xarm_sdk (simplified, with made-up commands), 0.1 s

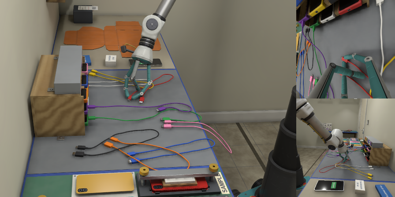R 549 -382 860, 47 33 -82, -67 -47 -57, 37, tips 0 53 155, 9 -5 196, -11 0 198. Base. Camera 1139 751 1596, -44 -74 -50, -87 48 5
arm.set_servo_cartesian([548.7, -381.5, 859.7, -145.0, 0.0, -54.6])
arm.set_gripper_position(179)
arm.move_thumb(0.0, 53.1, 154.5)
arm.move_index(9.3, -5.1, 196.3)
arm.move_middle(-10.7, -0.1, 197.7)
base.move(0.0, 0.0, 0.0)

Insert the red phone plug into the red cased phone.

arm.set_servo_cartesian([549.0, -381.5, 860.9, -144.9, 0.1, -56.1])
arm.set_gripper_position(104)
arm.move_thumb(0.0, 53.5, 154.5)
arm.move_index(-7.1, -6.2, 190.9)
arm.move_middle(2.9, 0.9, 193.8)
base.move(-0.1, -0.1, 0.0)
